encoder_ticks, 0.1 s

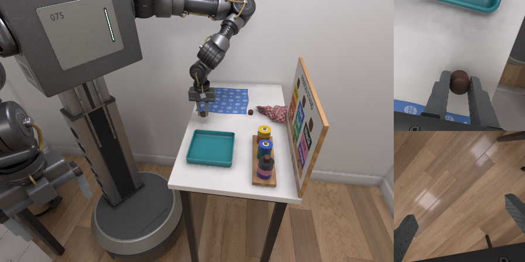R joints 111 44 -114 113 -76 10 157, 483 -315 1048, 0 0 -100, 0 100 0, 110. L joints 76 55 -122 135 -61 -36 -75, 277 334 840, 1 -1 -100, -85 -53 0, 23. Torso joints 807. Base. Camera 878 -301 1451, -55 54 -63, 73 68 -6
3307,2548,753,3335,1185,2162,3839,110,2911,2677,663,3585,1348,1642,1191,23,807,0,0,2048

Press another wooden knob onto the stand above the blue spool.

3307,2547,753,3335,1185,2162,3838,110,2970,2648,677,3533,1334,1730,1186,0,807,0,0,2048
